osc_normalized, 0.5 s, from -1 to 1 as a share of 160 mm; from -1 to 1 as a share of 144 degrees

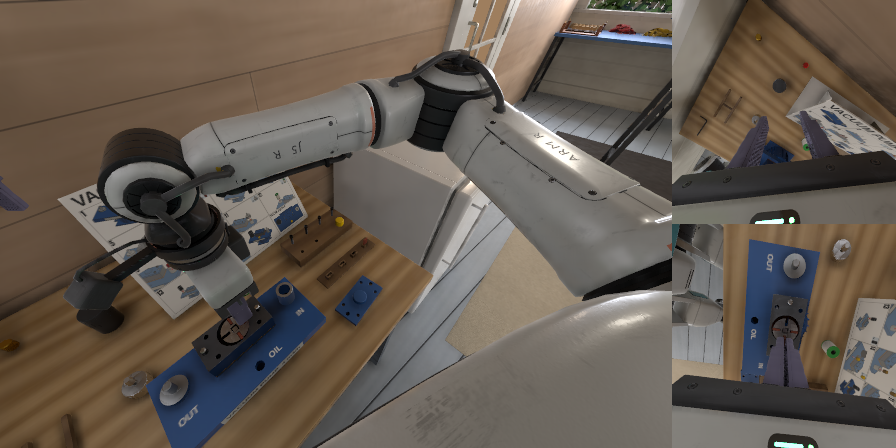R 359 32 936, 0 0 -100, 93 36 0, 3. L 540 282 1087, 0 0 -100, 91 -41 0, 54. Base. Camera 143 -34 1311, 63 -29 -72, -42 -91 0

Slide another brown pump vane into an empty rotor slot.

[-0.001, -0.003, -0.068, 0.000, 0.000, 0.000, 1.00, 0.000, 0.000, 0.000, 0.000, 0.000, 0.000, 0.15, 0.000, 0.000, 0.000]
